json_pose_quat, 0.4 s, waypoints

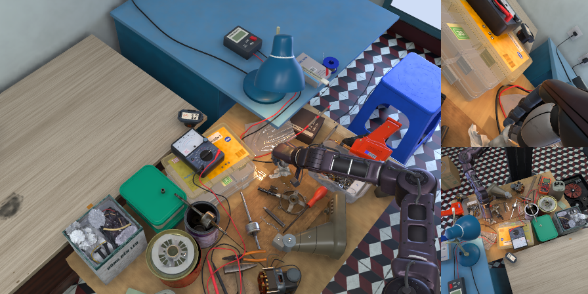R 531 -446 79, 10 -14 -99, 99 -4 10, 0, tips 11 38 103, 17 45 105, 3 46 104, -10 40 102, -24 42 92. Camera 246 240 1244, 33 -44 -84, -76 -65 4
{"arm": {"position": [0.531, -0.446, 0.079], "rotation": [0.085, 0.720, 0.689, -0.013], "gripper": 0.000, "thumb": [0.011, 0.038, 0.103], "index": [0.017, 0.045, 0.105], "middle": [0.003, 0.046, 0.104], "ring": [-0.010, 0.040, 0.102], "little": [-0.024, 0.042, 0.092]}}

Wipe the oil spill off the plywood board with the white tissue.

{"arm": {"position": [0.517, -0.458, 0.065], "gripper": 0.001, "thumb": [0.014, 0.046, 0.098], "index": [0.017, 0.036, 0.102], "middle": [0.003, 0.044, 0.103], "little": [-0.023, 0.042, 0.092]}}
